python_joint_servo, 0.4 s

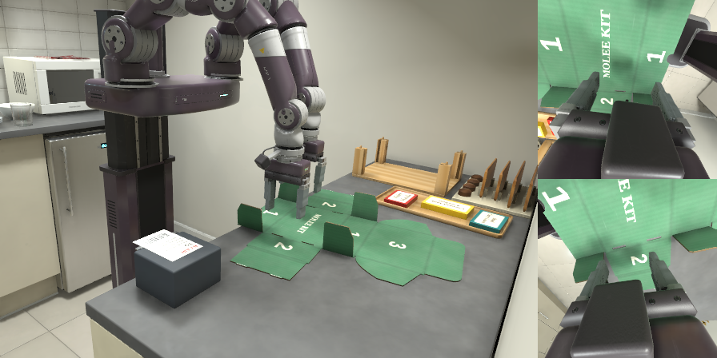R joints -10 49 34 72 0 25 -80, 483 -116 80, 0 0 -100, 100 0 0, 74. L joints -22 42 40 71 3 28 -71, 446 30 98, -3 -2 -100, -100 0 3, 94. Torso joints 871. Base. Camera 896 -900 443, -48 82 -31, 85 52 5
right.servo_j([-0.173, 0.850, 0.592, 1.264, -0.006, 0.433, -1.395])
right.gripper.move(0.074)
left.servo_j([-0.376, 0.737, 0.704, 1.235, 0.060, 0.489, -1.246])
left.gripper.move(0.094)
torso.move(0.871)
base.move(0.000, 0.000, 0.000)

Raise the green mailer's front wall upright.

right.servo_j([-0.173, 0.849, 0.594, 1.265, -0.006, 0.429, -1.394])
left.servo_j([-0.369, 1.011, 0.673, 1.048, 0.041, 0.439, -1.233])
